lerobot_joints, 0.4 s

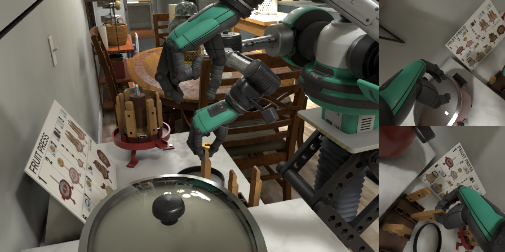R joints 91 -5 -89 85 45 -101 79, 469 126 207, 8 -26 -96, 100 1 8, 5, tips 15 36 125, 24 55 126, 7 55 125, -10 40 60, -21 40 54. L joints 104 60 -66 87 87 -88 12, 537 313 428, -1 -1 -100, -96 27 0, 33, tips 15 -22 124, 23 -71 126, 6 -71 125, -10 -40 66, -22 -39 59. Torso joints 315. Base. Camera 649 781 591, -20 -89 -42, -97 23 -3
{"right_j1.pos": 91.5, "right_j2.pos": -4.5, "right_j3.pos": -89.2, "right_j4.pos": 84.9, "right_j5.pos": 45.2, "right_j6.pos": -101.5, "right_j7.pos": 79.4, "right_grip.pos": 5, "right_thumb_x.pos": 15.3, "right_thumb_y.pos": 35.5, "right_thumb_z.pos": 124.5, "right_index_x.pos": 24.4, "right_index_y.pos": 54.8, "right_index_z.pos": 125.9, "right_middle_x.pos": 7.2, "right_middle_y.pos": 55.4, "right_middle_z.pos": 125.4, "right_ring_x.pos": -10.0, "right_ring_y.pos": 40.1, "right_ring_z.pos": 59.9, "right_little_x.pos": -21.4, "right_little_y.pos": 39.7, "right_little_z.pos": 54.4, "left_j1.pos": 104.0, "left_j2.pos": 60.4, "left_j3.pos": -65.5, "left_j4.pos": 86.9, "left_j5.pos": 86.5, "left_j6.pos": -87.8, "left_j7.pos": 11.6, "left_grip.pos": 35, "left_thumb_x.pos": 15.1, "left_thumb_y.pos": -22.5, "left_thumb_z.pos": 124.3, "left_index_x.pos": 23.4, "left_index_y.pos": -70.9, "left_index_z.pos": 125.6, "left_middle_x.pos": 6.2, "left_middle_y.pos": -70.8, "left_middle_z.pos": 125.4, "left_ring_x.pos": -9.8, "left_ring_y.pos": -40.1, "left_ring_z.pos": 65.7, "left_little_x.pos": -21.7, "left_little_y.pos": -39.2, "left_little_z.pos": 59.2, "t1.pos": 314.5, "forward.pos": 0.0, "left.pos": 0.0, "turn_left.pos": 0.0}

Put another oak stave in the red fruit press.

{"right_j1.pos": 94.8, "right_j2.pos": 18.0, "right_j3.pos": -85.4, "right_j4.pos": 109.0, "right_j5.pos": 49.5, "right_j6.pos": -97.9, "right_j7.pos": 70.5, "right_grip.pos": 0, "right_thumb_x.pos": 17.4, "right_thumb_y.pos": 56.4, "right_thumb_z.pos": 116.5, "right_index_x.pos": 21.7, "right_index_y.pos": 44.3, "right_index_z.pos": 121.5, "right_middle_x.pos": 5.9, "right_middle_y.pos": 45.6, "right_middle_z.pos": 120.6, "right_ring_x.pos": -10.0, "right_ring_y.pos": 41.1, "right_ring_z.pos": 56.9, "right_little_x.pos": -21.4, "right_little_y.pos": 40.7, "right_little_z.pos": 52.4, "left_j1.pos": 103.7, "left_j2.pos": 60.5, "left_j3.pos": -65.6, "left_j4.pos": 87.2, "left_j5.pos": 86.5, "left_j6.pos": -87.6, "left_j7.pos": 11.6, "left_grip.pos": 35, "left_thumb_x.pos": 15.2, "left_thumb_y.pos": -22.5, "left_thumb_z.pos": 124.3, "left_index_x.pos": 23.4, "left_index_y.pos": -70.9, "left_index_z.pos": 125.5, "left_middle_x.pos": 6.2, "left_middle_y.pos": -70.8, "left_middle_z.pos": 125.4, "left_ring_x.pos": -9.9, "left_ring_y.pos": -40.0, "left_ring_z.pos": 65.3, "left_little_x.pos": -21.5, "left_little_y.pos": -39.1, "left_little_z.pos": 59.3, "t1.pos": 316.1, "forward.pos": 0.0, "left.pos": -0.1, "turn_left.pos": 0.0}
